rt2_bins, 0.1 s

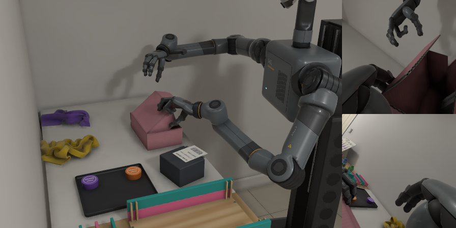R 561 -291 232, 30 47 -83, 53 64 56, 70, tips 17 3 123, 27 90 125, 6 90 125, -13 40 67. L 530 -97 126, 67 -29 -68, -45 57 -69, 63, tips 17 -7 123, 27 -90 124, 6 -84 124, -13 -41 61. Base. Camera 722 1224 736, -14 -90 -41, -99 16 0

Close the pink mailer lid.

0 122 144 124 123 138 122 70 128 128 128 128 128 128 128 128 128 128 128 128 128 128 128 128 128 128 91 128 128 128 128 128 128 128 128 128 128 128 128 128 128 128
